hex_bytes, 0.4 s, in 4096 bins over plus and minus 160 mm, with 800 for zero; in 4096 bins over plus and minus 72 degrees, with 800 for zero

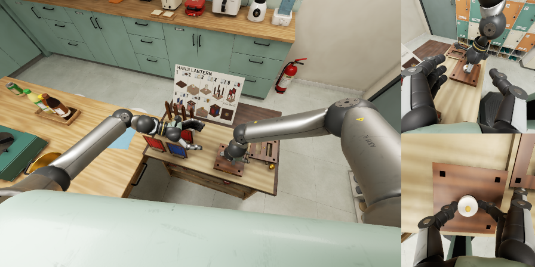R 166 786 339, 9 96 27, 99 -6 -13, 33, tips 0 -27 145, 23 88 141, 0 24 146, -23 88 140. L -6 595 349, 94 34 -4, -4 0 -100, 84, tips 0 52 145, 23 -50 146, 0 -50 146, -23 -50 146. Base. Head 6 58. Camera 851, 0 85 52, 100 0 0

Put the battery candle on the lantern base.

7DE7FD877800800800DB2800800800800800800800800800800800800800800800800800800541800800800800800800800800800800800800800800800800800
